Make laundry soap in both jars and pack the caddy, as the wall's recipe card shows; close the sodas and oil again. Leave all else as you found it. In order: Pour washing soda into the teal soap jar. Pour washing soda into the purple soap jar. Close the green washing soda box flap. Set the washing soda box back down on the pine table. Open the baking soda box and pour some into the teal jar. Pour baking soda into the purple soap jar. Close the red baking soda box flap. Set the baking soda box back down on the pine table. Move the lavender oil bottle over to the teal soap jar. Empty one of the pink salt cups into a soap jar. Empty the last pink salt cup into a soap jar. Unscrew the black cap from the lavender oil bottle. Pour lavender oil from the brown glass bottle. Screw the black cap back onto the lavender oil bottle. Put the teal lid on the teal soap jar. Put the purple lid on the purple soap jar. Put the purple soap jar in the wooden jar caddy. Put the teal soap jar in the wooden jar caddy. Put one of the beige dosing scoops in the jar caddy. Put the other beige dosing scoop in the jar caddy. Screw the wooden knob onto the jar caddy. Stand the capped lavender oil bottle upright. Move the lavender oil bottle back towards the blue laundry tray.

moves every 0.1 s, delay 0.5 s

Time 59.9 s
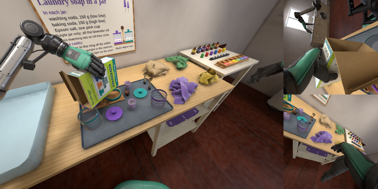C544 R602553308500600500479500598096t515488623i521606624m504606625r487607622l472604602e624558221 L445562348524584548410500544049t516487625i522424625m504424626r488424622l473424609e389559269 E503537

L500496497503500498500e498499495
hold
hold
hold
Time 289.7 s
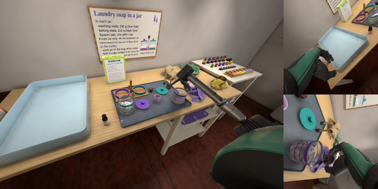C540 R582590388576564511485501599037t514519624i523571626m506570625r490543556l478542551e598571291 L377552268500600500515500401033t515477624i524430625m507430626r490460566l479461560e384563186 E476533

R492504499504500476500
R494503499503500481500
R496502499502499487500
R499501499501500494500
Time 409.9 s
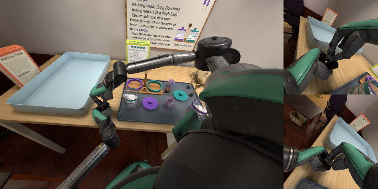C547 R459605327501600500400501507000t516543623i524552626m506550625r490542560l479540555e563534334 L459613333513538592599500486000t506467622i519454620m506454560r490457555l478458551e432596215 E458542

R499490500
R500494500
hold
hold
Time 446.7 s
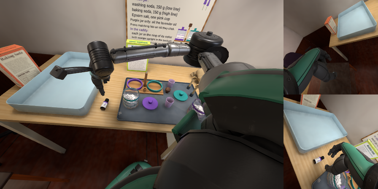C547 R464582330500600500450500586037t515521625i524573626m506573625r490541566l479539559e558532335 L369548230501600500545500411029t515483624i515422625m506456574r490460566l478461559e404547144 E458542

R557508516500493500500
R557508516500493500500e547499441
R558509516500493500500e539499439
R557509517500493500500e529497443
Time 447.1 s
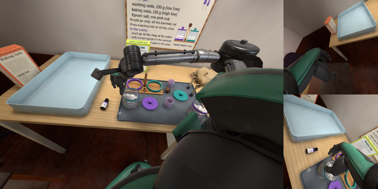C547 R486585336500600500442500582041t515519625i524575626m506575625r490541566l479539559e586533322 L368548230501600500545500411029t515483624i515422625m506456574r490460566l478461559e404547144 E458542

R558508517500494499500e521493449
R558509516500493499500e513495457
R557508516500493500500e509497463
R557509516500493500500e505502471
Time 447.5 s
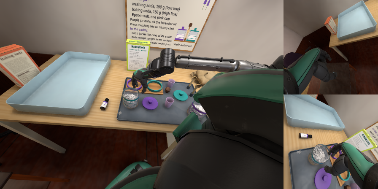C547 R511589343500600500434500575041t515519625i524575626m506575625r490541566l479539559e608532297 L369547230501600500545500411029t515483624i515422625m506456574r490460566l478461559e404547144 E458542

R557509516500493499500e503506478
R557508517500492499500e502510485
R557508516500492500500e501512491
R555508515500493500500e500513497
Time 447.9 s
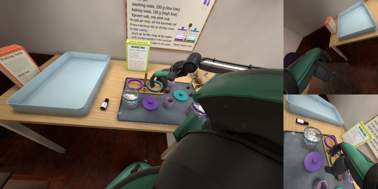C547 R536593350500600500427500568041t515519625i524575626m506575625r490541566l479539559e614530277 L368548230501600500545500411029t515483624i515422625m506456574r490460566l478461559e404547144 E458542

R551508514500494500500
R538506511500495499500
R524503508500496499500
R511502504
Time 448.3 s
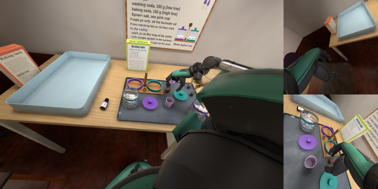C547 R561596357500600500420500560041t515519625i524575626m506575625r490541566l479539559e615534270 L369547230501600500545500411029t515483624i515422625m506456574r490460566l478461559e404547144 E458542

hold
R500499499
hold
R500500500
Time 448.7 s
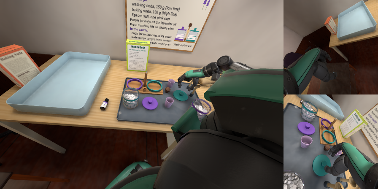C547 R578599362499600500416500554041t515519625i524575626m506575625r490541566l479539559e615538271 L369548230501600500545500411029t515483624i515422625m506456574r490460566l478461559e404547144 E458542

hold
R500501500
R499506500
R498513501
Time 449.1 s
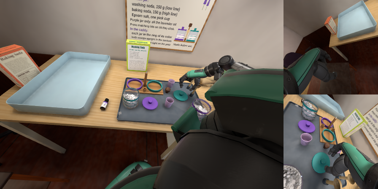C547 R579599362500600500416500554041t515519625i524575626m506575625r490541566l479539559e615538271 L369548230501600500545500411029t515483624i515422625m506456574r490460566l478461559e404547144 E458542

R497522501
R496527501501500500500
R498524500
R499518500
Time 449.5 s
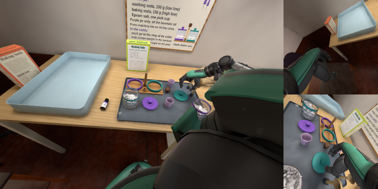C547 R579601362500600500416500554041t515519625i524575626m506575625r490541566l479539559e615538271 L369548230501600500545500411029t515483624i515422625m506456574r490460566l478461559e404547144 E458542

R499512500
R499507500
hold
hold
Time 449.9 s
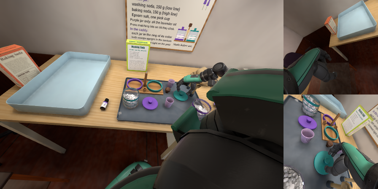C547 R578611362500600500416500554041t515519625i524575626m506575625r490541566l479539559e614540273 L369548230501600500545500411029t515483624i515422625m506456574r490460566l478461559e404547144 E458542

hold
hold
hold
hold
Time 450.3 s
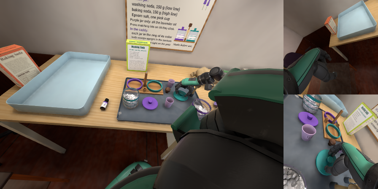C547 R577614362500600500416500554041t515519625i524575626m506575625r490541566l479539559e614541274 L369548230501600500545500411029t515483624i515422625m506456574r490460566l478461559e404547144 E458542

hold
hold
hold
hold
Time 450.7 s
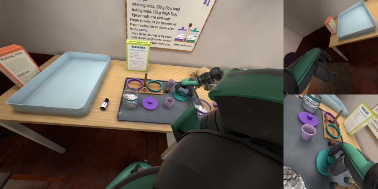C547 R577614362500600500416500554041t515519625i524575626m506575625r490541566l479539559e614541274 L369548230501600500545500411029t515483624i515422625m506456574r490460566l478461559e404547144 E458542

hold
Rt500506500i500494500m500495500
hold
Rt500506500i500494500m500495500
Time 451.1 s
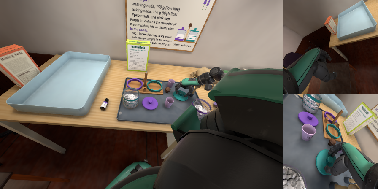C547 R577614362500600500416500554041t515519625i524575626m506575625r490541566l479539559e614541274 L369548230501600500545500411029t515483624i515422625m506456574r490460566l478461559e404547144 E458542

Rt500505500i500494500m500495500
Rt500505500i500494500m500495500
Rt500504500i500494500m500495500
Rt500505500i500494500m500495500
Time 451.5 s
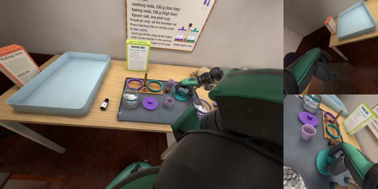C547 R577614362500600500416500554033t515523625i524571626m506572625r490541566l479539559e614541274 L369548230501600500545500411029t515483624i515422625m506456574r490460566l478461559e404547144 E458542

Rt500505500i500493500m500495500
Rt500500499i499499500m500495500
Rt501511497i498493498m500496498r500500499l500500499
Rt502524491i497488495m500491495r500500497l500500497
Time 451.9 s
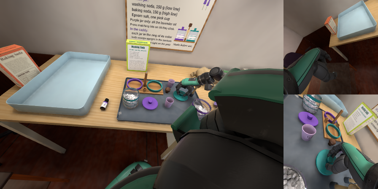C547 R577614362500600500416500554021t515528625i524564626m506566625r490541566l479539559e614541274 L369548230501600500545500411029t515483624i515422625m506456574r490460566l478461559e404547144 E458542

Rt503531488i498485494m499489494l501500497
Rt503529489r500500497
Rr500500497l501501498
Rm500488495l501500498
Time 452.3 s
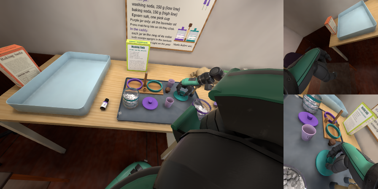C547 R577614362500600500416500554018t515528625i524561626m506562626r490541566l479539559e614541274 L369548230501600500545500411029t515483624i515422625m506456574r490460566l478461559e404547144 E458542

Rr500500497l500500498
Rt503527489l500500498
Rr500501497l500500498
hold
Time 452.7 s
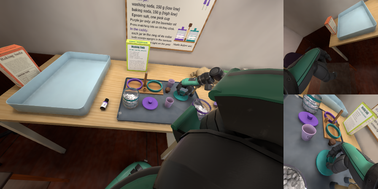C547 R577614362500600500416500554015t515531624i525560626m505562625r490541562l479540556e614541274 L369548230501600500545500411029t515483624i515422625m506456574r490460566l478461559e404547144 E458542

Rr500501498l500501498
R500499500
R500494500
R500488500r499501499l500501499
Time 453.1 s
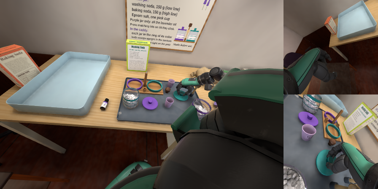C547 R577614362500600500416500554015t515531624i525560626m506563625r490541559l479540553e614541274 L369548230501600500545500411029t515483624i515422625m506456574r490460566l478461559e404547144 E458542

R497478499500499500500
R491469497500497500500
R480464495500494500500e501494497
R470463493500492500500e500495502
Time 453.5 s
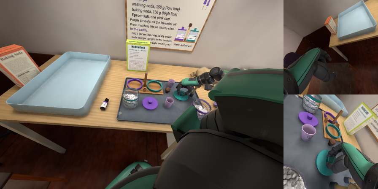C547 R577613362500600500416500554014t515531624i525560626m506563625r490542557l479541551e614541274 L369548230501600500545500411029t515483624i515422625m506456574r490460566l478461559e404547144 E458542

R463463492500490500500t504529488i496484494m500486494r500501499e499496507
R458466490499489500500t504531487i496483493m500485493
R453474489499487500500
R449484488499486500500
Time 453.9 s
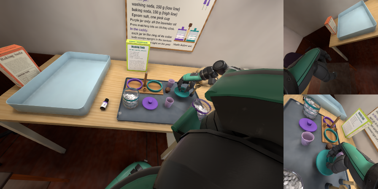C547 R573601361500600501413500550014t515531624i525560626m506563625r490542556l478542551e615538272 L369548230501600500545500411029t515483624i515422625m506456574r490460566l478461559e404547144 E458542

R445492487500485500500
R443497487500485501500
R443500487500485501500
R443500487500485500500
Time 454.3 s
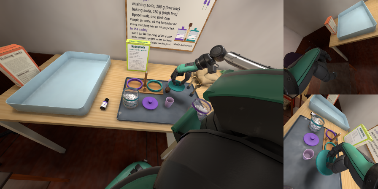C547 R555587357501600500406500534014t515531624i525560626m506563625r490543556l478542551e614535277 L369547230501600500545500411029t515483624i515422625m506456574r490460566l478461559e404547144 E458542

R443500486500484500500
R443500486500484501500
R444499487500485501500
R449499488500487500500
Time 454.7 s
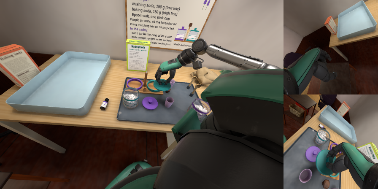C547 R531585352500600500401500512014t515531624i525560626m507563625r490543556l478542551e611534290 L369547230501600500545500411029t515483624i515422625m506456574r490460566l478461559e404547144 E458542

R461500491500490500500
R475500494500493501500
R489499497
Rt505531487
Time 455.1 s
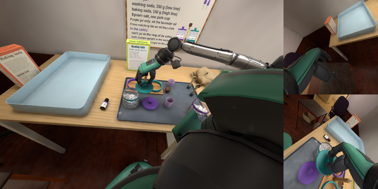C547 R506585346501600500401501489014t515531624i525560626m507563625r490543556l478542551e600533309 L369547230501600500545500411029t515483624i515422625m506456574r490460566l478461559e404547144 E458542

R500499500
hold
hold
hold
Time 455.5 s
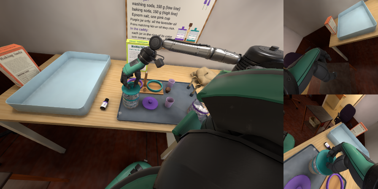C547 R494585343501600500403501477014t515531624i525560626m507563625r490543556l478542551e592533317 L369547230501600500545500411029t515483624i515422625m506456574r490460566l478461559e404547144 E458542

hold
hold
hold
hold
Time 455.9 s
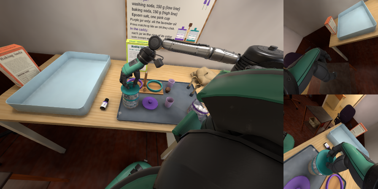C547 R493585343500600500403500478014t515531624i525560626m507562625r490543556l478542551e592533317 L369547230501600500545500411029t515483624i515422625m506456574r490460566l478461559e404547144 E458542

hold
hold
R501507501
R502514501
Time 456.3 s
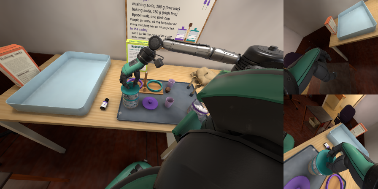C547 R493585343500600500403500478014t515531624i525560626m507562625r490543556l478542551e592533317 L369547230501600500545500411029t515483624i515422625m506456574r490460566l478461559e404547144 E458542

R502517501
R501515501
R500512501
R500510500
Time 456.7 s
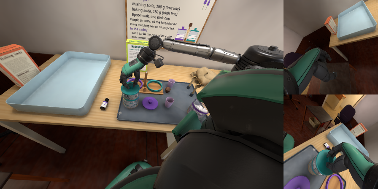C547 R493586343500600500403500478014t515531624i525560626m507562625r490543556l478542551e592533318 L369547230501600500545500411029t515483624i515422625m506456574r490460566l478461559e404547144 E458542

R500510500
R501513500
R501513501
R501514501
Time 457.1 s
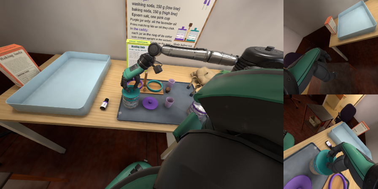C547 R494593344500600500403500478014t516531624i525560626m507562625r490543556l478542551e592533318 L369547230501600500545500411029t515483624i515422625m506456574r490460566l478461559e404547144 E458542

L500500502
hold
hold
hold
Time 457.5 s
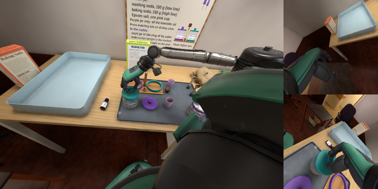C547 R493594344499600501402500478014t516531624i525559625m507562624r490543556l478542551e591534319 L369547230501600500545500411029t515483624i515422625m506456574r490460566l478461559e404547145 E458542

hold
hold
hold
hold
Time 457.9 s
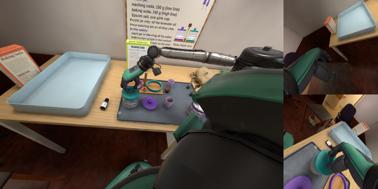C547 R493594345500600501402500478014t516531624i525559625m507562624r490543556l478542551e591534319 L369548230501600500545500411029t515483624i515422625m506456574r490460566l478461559e404547145 E458542

hold
hold
hold
hold
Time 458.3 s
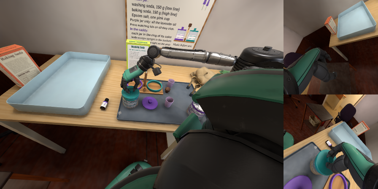C547 R493594344500600501402500478014t516531624i525559625m507562624r490543556l478542551e591534319 L369547230501600500545500411029t515483624i515422625m506456574r490460566l478461559e404547145 E458542

hold
hold
hold
R499501502500500500500
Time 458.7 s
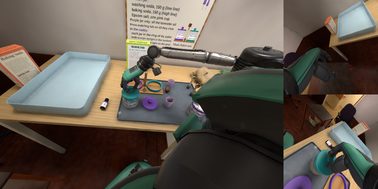C547 R493594344500600501402500478014t516531624i525559625m507562624r490543556l478542551e591534319 L369547230501600500545500411029t515483624i515422625m506456574r490460566l478461559e404547145 E458542

hold
hold
Rt503532487i496485494m499487494
hold
